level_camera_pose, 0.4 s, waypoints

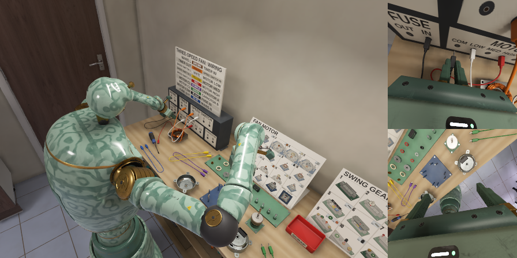R 189 621 525, 0 100 1, 17 1 -99, 110. L -113 865 1283, 51 76 39, 62 -1 -79, 11. Base. Camera 932, 2 60 80, 100 -4 0
R547655381500600501517501401110 L472716571551576539562499421011 B500500500

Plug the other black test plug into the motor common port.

L473717571551577538561499421000 B500500499
